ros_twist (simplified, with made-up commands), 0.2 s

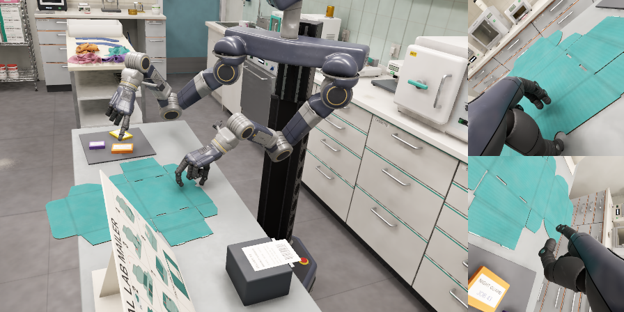R 463 -430 980, 16 -41 -90, 78 60 -14, 0, tips 38 83 86, 26 140 101, 5 40 64, -9 37 59, -21 38 54. L 483 -109 883, 17 -12 -98, -78 59 -21, 57, tips 15 -10 125, 24 -82 125, 6 -82 125, -10 -40 66, -21 -39 59. Base. Camera 1363 464 1519, -80 -39 -46, -47 88 7

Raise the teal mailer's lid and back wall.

right_twist: {linear: {x: -0.002, y: 0.000, z: 0.001}, angular: {x: 0.00, y: 0.00, z: 0.00}}
right_gripper: {position: 0.000}
right_thumb: {thumb_x: 0.000, thumb_y: 0.000, thumb_z: 0.000}
right_index: {index_x: 0.000, index_y: 0.000, index_z: 0.000}
right_middle: {middle_x: 0.000, middle_y: 0.000, middle_z: 0.000}
right_ring: {ring_x: 0.000, ring_y: 0.000, ring_z: 0.000}
right_little: {little_x: 0.000, little_y: 0.000, little_z: 0.000}
left_twist: {linear: {x: 0.044, y: -0.028, z: -0.016}, angular: {x: -0.01, y: -0.01, z: 0.00}}
left_gripper: {position: 0.048}
left_thumb: {thumb_x: 0.000, thumb_y: -0.008, thumb_z: -0.001}
left_index: {index_x: 0.000, index_y: 0.002, index_z: 0.004}
left_middle: {middle_x: 0.000, middle_y: 0.004, middle_z: -0.001}
left_ring: {ring_x: 0.000, ring_y: 0.000, ring_z: -0.001}
left_little: {little_x: 0.000, little_y: 0.000, little_z: 0.000}
cmd_vel: {linear: {x: 0.000, y: 0.000}, angular: {z: 0.00}}
